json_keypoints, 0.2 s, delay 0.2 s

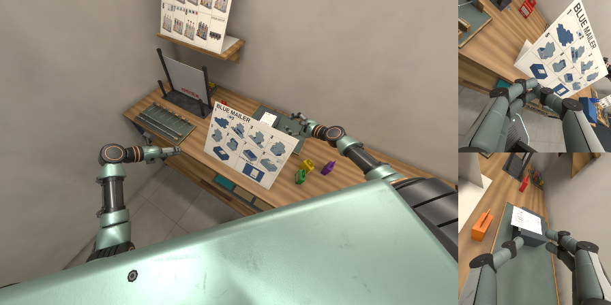R 557 -460 170, 84 27 -47, 53 -57 63, 35, tips 0 -27 146, 12 25 146, -12 25 146. L 523 112 192, 27 -77 -58, -40 -64 66, 0, tips 0 5 145, 12 -3 146, -12 -3 146. Base. Camera 119 -19 770, 50 -13 -86, -26 -97 0
{"right": {"points": [456.3, -492.8, 226.5, 542.5, -445.0, 152.8, 571.7, -475.9, 187.2], "thumb": [0.0, -26.6, 145.5], "index": [11.5, 24.9, 146.3], "middle": [-11.5, 25.4, 146.3]}, "left": {"points": [491.3, 204.1, 261.3, 519.3, 105.5, 198.2, 527.4, 118.2, 185.1], "thumb": [0.0, 5.0, 144.7], "index": [11.5, -3.4, 146.1], "middle": [-11.5, -3.4, 146.0]}, "base": [0.0, 0.0, 0.000]}

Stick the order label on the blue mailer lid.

{"right": {"points": [473.7, -486.3, 202.1, 559.4, -437.5, 128.3, 589.0, -468.4, 162.8], "thumb": [0.0, -26.1, 145.9], "index": [11.5, 25.3, 146.4], "middle": [-11.5, 25.0, 146.4]}, "left": {"points": [491.1, 203.8, 261.4, 519.1, 105.1, 198.3, 527.1, 117.9, 185.2], "thumb": [0.0, 3.0, 143.9], "index": [11.5, -1.9, 145.5], "middle": [-11.5, -1.3, 145.2]}}
